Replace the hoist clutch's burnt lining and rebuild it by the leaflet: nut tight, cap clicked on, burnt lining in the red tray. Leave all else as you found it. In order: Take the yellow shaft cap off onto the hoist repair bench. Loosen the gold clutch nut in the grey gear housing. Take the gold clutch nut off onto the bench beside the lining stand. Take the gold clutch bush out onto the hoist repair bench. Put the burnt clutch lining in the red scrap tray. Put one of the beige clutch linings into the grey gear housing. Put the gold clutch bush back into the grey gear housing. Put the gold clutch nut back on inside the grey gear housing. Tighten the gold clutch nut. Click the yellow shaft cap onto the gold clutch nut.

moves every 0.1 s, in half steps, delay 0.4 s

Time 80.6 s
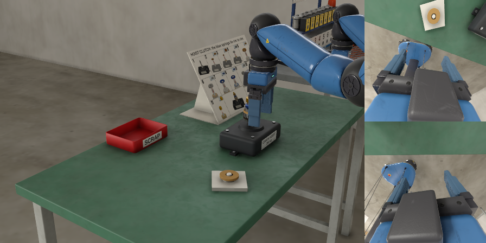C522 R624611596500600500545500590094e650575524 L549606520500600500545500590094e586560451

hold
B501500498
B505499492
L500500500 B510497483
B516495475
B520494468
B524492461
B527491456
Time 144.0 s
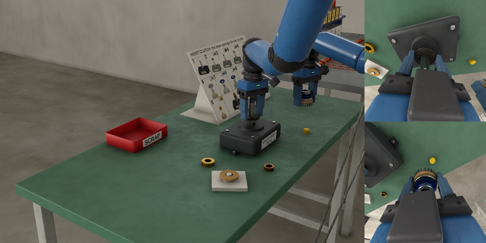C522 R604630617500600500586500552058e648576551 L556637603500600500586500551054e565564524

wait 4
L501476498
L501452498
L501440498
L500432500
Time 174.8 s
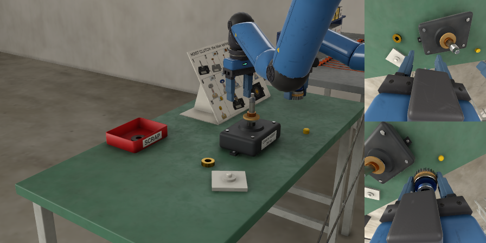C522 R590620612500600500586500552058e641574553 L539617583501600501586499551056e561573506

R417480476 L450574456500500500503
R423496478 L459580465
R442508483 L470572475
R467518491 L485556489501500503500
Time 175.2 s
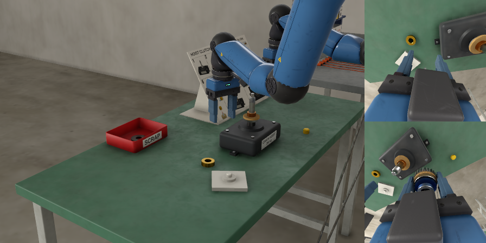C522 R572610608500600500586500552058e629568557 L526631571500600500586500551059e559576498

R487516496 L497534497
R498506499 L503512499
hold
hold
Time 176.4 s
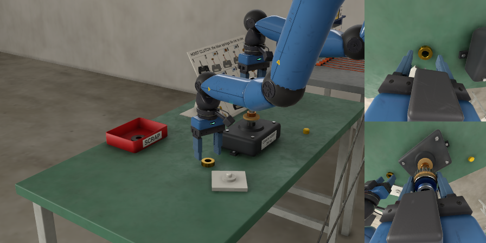C522 R556618603500600500586500552058e622564557 L517657563500600500586500551062e557576497

R500524500
R500526500
R501526498
R501524498
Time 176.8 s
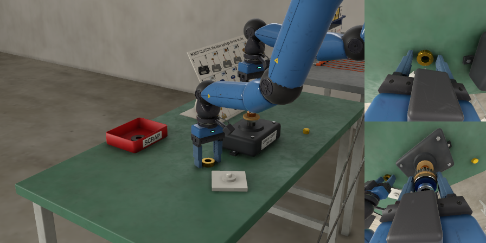C522 R556624603500600500586500552058e622564557 L517661564500600500586500551062e556575499

R500522500
R500520500
R500514500
R500506500
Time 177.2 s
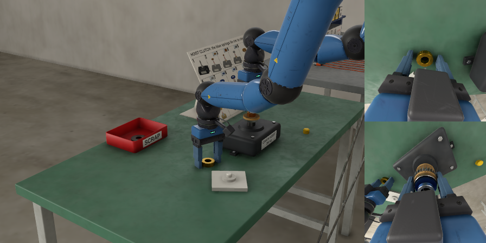C522 R556630603500600500586500552058e622564557 L517661564500600500586500551062e556575499

hold
L500500500500500500460
L500500500500500500460
L500498500500500500460
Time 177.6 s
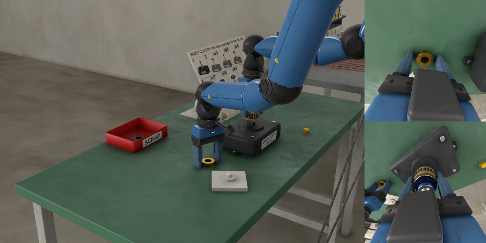C522 R556635603500600500586500552058e621564557 L517661564500600500586500551062e556575499

hold
hold
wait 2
L500500500500500500460
L500500500500500500460
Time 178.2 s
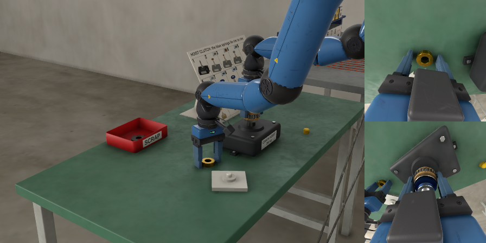C522 R556635603500600500586500552058e621564557 L517661564500600500586500551062e556575499

hold
hold
hold
hold
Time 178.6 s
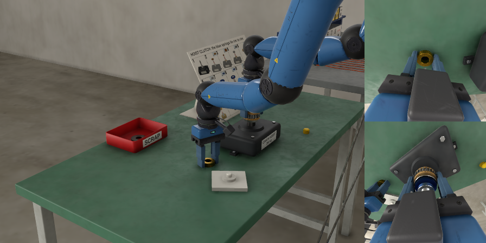C522 R556635603500600500586500552058e621564557 L517661564500600500586500551041e556575499

hold
hold
L497502501
hold
hold
L501502498
R500500500500500500523
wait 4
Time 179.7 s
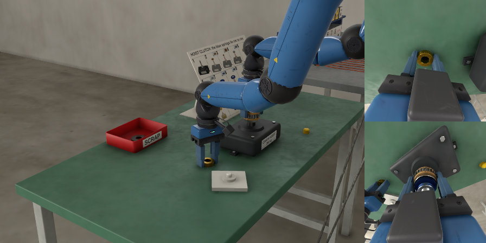C522 R556635603500600500586500552058e621564558 L517661564500600500586500551041e556575499

hold
R501496498 L501498498
R500476500 L503478499
R500452500 L503454503
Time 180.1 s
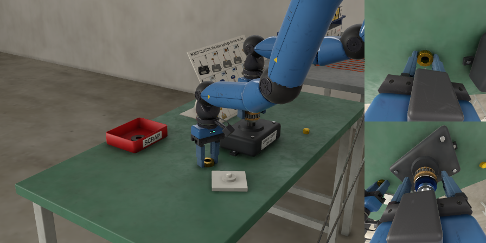C522 R556635603500600500586500552081e621564558 L517661564500600500586500551041e556575499

R501432498 L511432512
R504424499500500500497 L521416520
R514432503 L530412529
R527446507498500499492 L538418538
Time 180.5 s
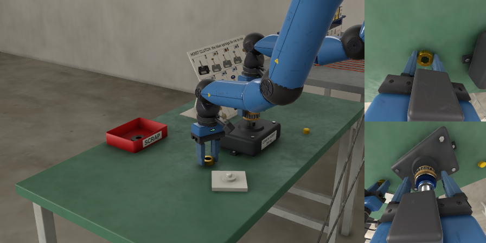C522 R556630603500600500586500552081e622564557 L517656564500600500586500551041e557576497

R551460517 L542422546
R573474527500500500495 L543424548
R588498532 L549428550
R595518532501500498495 L552432551
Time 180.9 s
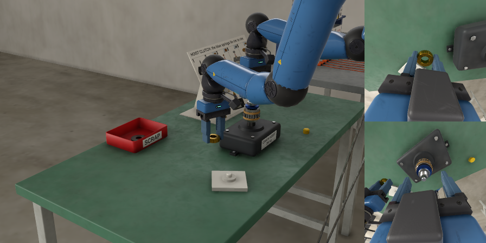C522 R559615603500600500586500552073e624565557 L524637570500600500586500551041e559576498

R593534531 L554438554
R587546531500500500495 L556444559
R580558531 L559452562
R575566529501502498495 L561460563
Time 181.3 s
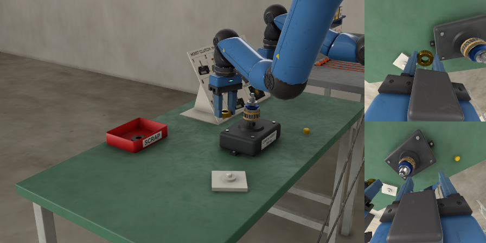C522 R578613610500600500585500552063e634571556 L534621581500600500586500551041e560573506

R569572527 L558478560
R564576524500500500496 L552494553
R554580520 L537510536
R543580517 L519518519
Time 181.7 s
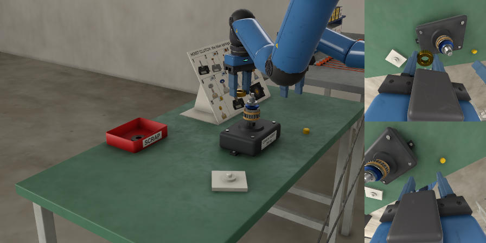C522 R598628618500600500586500551053e644574554 L549610597500600500586500551041e563568518

R528566510 L507514504
R513546504
R504522501
R503506499503500499497 L500498500
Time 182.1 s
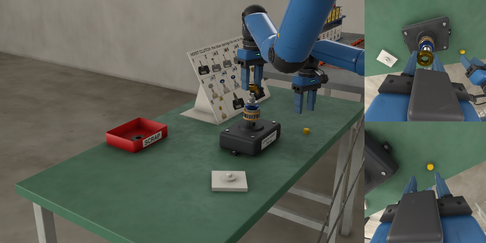C522 R608644622500600499586501551049e649575554 L556612603500600500586500551041e565563525

hold
R500498500500500500500
hold
hold
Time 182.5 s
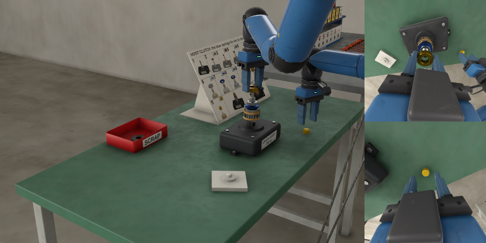C522 R610650623500600500586500551049e649575555 L556613604500600500586500551041e565564525

hold
L499512497
L501524496
L501528498
L501526498
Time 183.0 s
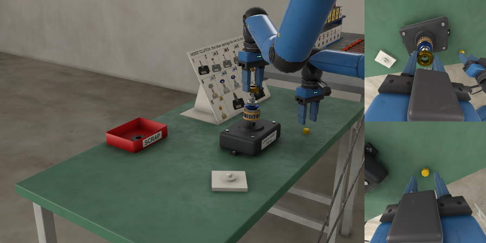C522 R610650623500600500586500551046e649575555 L556613604500600500586500551041e565564525

L501524498
L500518500500508500500
L500510500500546500500
L497504501502586501500
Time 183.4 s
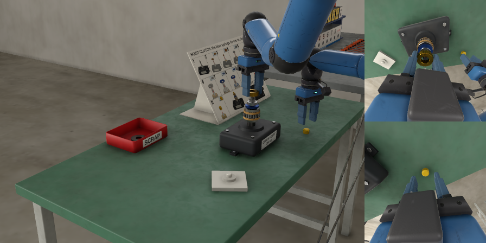C522 R610650623500600500586500551046e649575555 L556618603500600500586500551041e566564524

L497504501502604501500
L497504501500608500500
L497504501500610500500
L497504501500610500500
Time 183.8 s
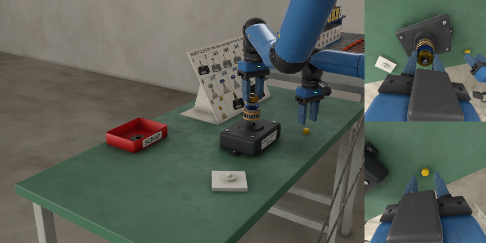C522 R610650623500600500586500551046e649575555 L556621603500600500596500528041e566564524

L497504501500608500500
L497504501500608500500
L496504501500610500500
L496504501502610501500
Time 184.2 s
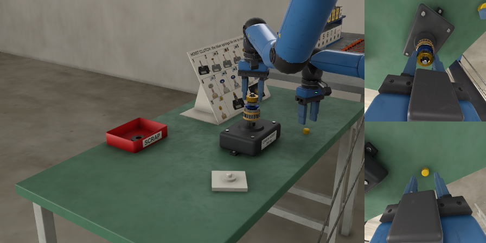C522 R610650623500600500586500551046e649575555 L557621603500600500580500439041e566564524

L496504501502608501500
L495504503500608500500
L497504503500608500500
L497504503502608501500
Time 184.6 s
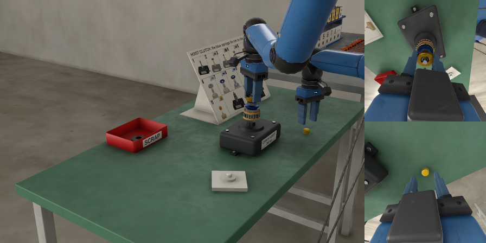C522 R610650623500600500586500551046e649575555 L557621603500600500519500402041e566564524

L497504503502610501500
L497504503500602500500
L497504503500562500500
L497504503502522501500
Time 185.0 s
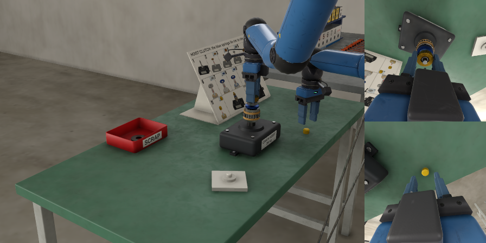C522 R610650622500600500586500551046e649575555 L557621603500600500440500420041e566564524

hold
hold
L497504503500500500510
L497504503500500500508
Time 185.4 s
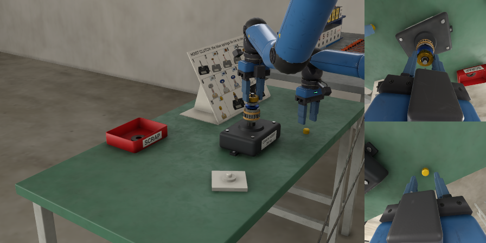C522 R610650622500600500586500551046e649575555 L556621603500600500406500467041e566564524

hold
hold
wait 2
L500500500500492500500
L501498498500454500500
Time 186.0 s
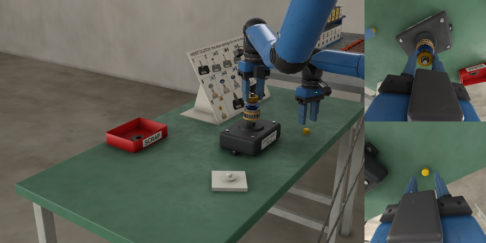C522 R610650623500600500586500551046e649575555 L556621603500600500405500468048e566564524

L501498498502412501500
L501500498502394501500
L500500500500394500500
L500500500500392500500
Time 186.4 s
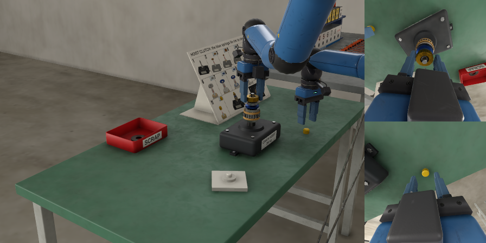C522 R610650623500600500586500551046e649575555 L556622603500600500412500453049e566564524

L500500500500392500500
L500498500500392500500
L500498500500392500500
L501498498500392500500
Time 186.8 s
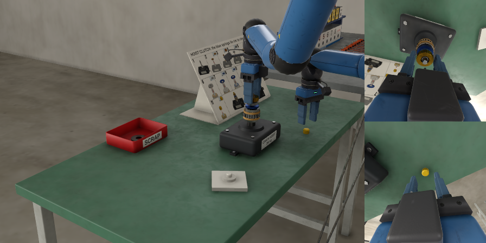C522 R610650623500600500586500551046e649575555 L556622603500600500464500407049e566564524

L500500500500394500500
L500500500500394500500
L500498500500392500500
L500498500501392498500
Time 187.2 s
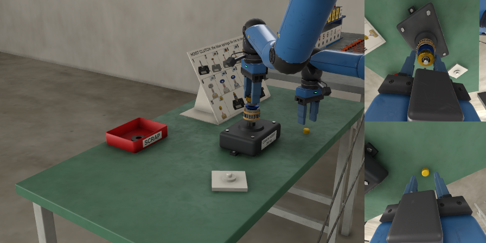C522 R610650623500600500586500551046e649575555 L556622603500600500555500416049e566564524

L500500500501392498500
L501500498500392500500
L501498498500392500500
L500498500500392500500
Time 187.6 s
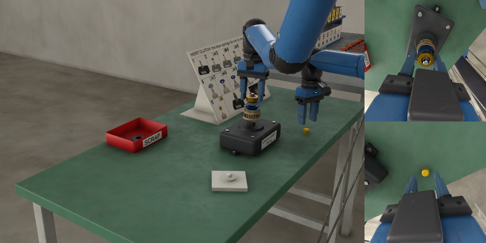C522 R610650623500600500586500551046e649575555 L556622603500600500597500474049e566564524

L500500500500392500500
L502500501500392500500
L500500500500392500500
L500498500500392500500
